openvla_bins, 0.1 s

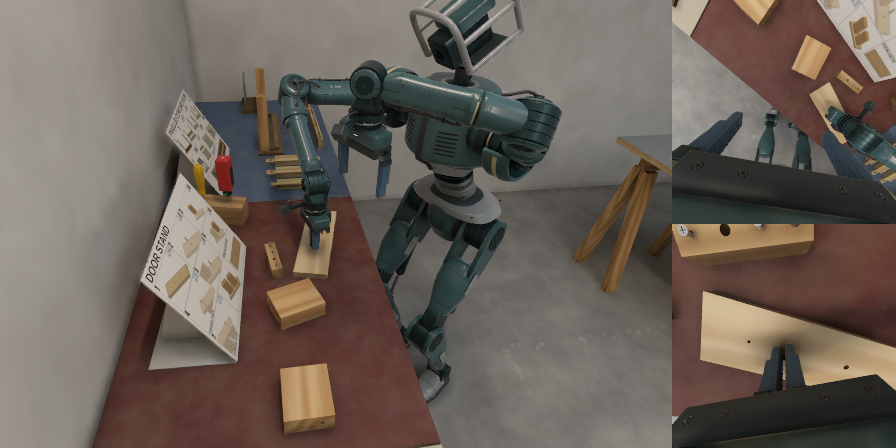R -64 60 1274, -4 82 58, -42 -54 73, 6. L 54 -96 910, -3 82 58, -62 -47 63, 110. Base. Camera 822, 3 -82 -58

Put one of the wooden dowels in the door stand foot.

128 128 128 128 128 128 1 128 128 128 128 128 128 255 128 128 128
